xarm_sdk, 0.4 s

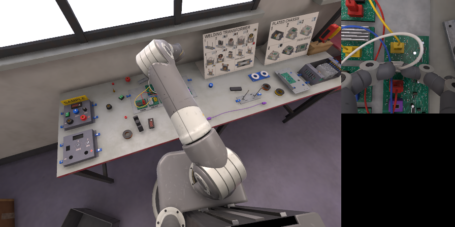R 688 163 52, -6 49 -87, 98 17 3, 7, tips 0 -16 159, 30 94 177, 0 14 161, -30 94 176. Base. Camera 6 148 852, 49 -7 -87, -13 -99 0
arm.set_servo_cartesian([687.5, 162.8, 51.8, 178.1, -29.3, 101.0])
arm.set_gripper_position(37)
arm.move_thumb(0.0, -16.2, 159.4)
arm.move_index(30.3, 94.2, 176.7)
arm.move_middle(0.0, 13.7, 161.2)
arm.move_ring(-30.3, 94.3, 176.3)
base.move(0.0, 0.0, 0.0)

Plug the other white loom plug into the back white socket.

arm.set_servo_cartesian([686.3, 164.0, 44.8, 178.2, -29.3, 100.9])
arm.set_gripper_position(0)
arm.move_thumb(0.0, 5.3, 144.4)
arm.move_index(30.3, 94.1, 176.8)
arm.move_middle(0.0, -18.7, 137.6)
arm.move_ring(-30.3, 93.6, 176.1)
